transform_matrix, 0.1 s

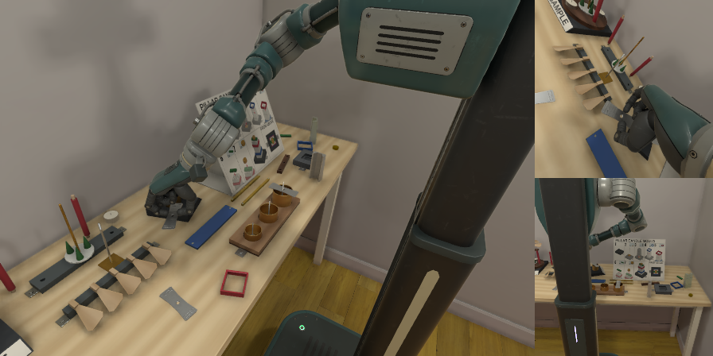R 413 116 78, -2 -2 -100, 86 51 -3, 9, tips 18 30 106, 18 63 108, 7 44 64, -10 42 57, -22 41 52. Base. Camera 0 478 530, 38 -75 -55, -87 -48 5
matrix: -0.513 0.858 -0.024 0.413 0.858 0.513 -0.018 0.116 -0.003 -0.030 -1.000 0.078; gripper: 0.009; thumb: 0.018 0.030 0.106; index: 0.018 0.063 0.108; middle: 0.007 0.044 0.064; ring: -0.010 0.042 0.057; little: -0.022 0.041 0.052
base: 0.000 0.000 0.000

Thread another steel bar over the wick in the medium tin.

matrix: -0.648 0.761 -0.041 0.388 0.762 0.647 -0.035 0.097 0.000 -0.054 -0.999 0.086; gripper: 0.000; thumb: 0.018 0.032 0.105; index: 0.019 0.058 0.106; middle: 0.007 0.045 0.065; ring: -0.011 0.042 0.057; little: -0.021 0.041 0.052
